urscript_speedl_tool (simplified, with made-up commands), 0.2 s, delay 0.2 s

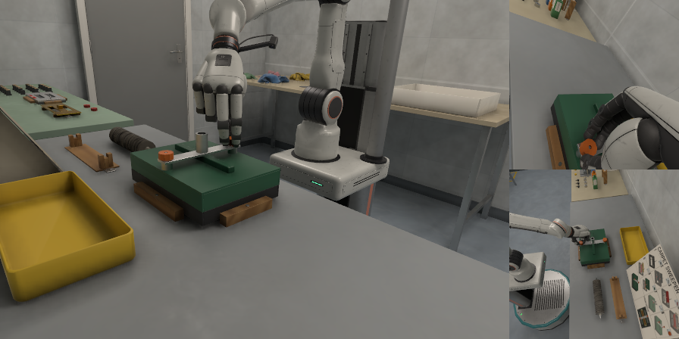R -46 211 771, 2 100 0, -4 0 -100, 19, tips 21 46 176, 33 89 178, 9 84 178, -14 58 81, -31 59 73. Camera 1145, 1 35 93, 100 -4 0

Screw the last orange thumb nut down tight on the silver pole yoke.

speedl(in_tool([0.001, -0.004, 0.002, -0.01, -0.01, 0.81]), a=5)
rq_move(246)
set_thumb([0.000, 0.000, 0.000])
set_index([0.000, 0.000, 0.000])
set_middle([0.000, 0.000, 0.000])
set_ring([0.000, 0.000, 0.000])
set_little([0.000, 0.000, 0.000])
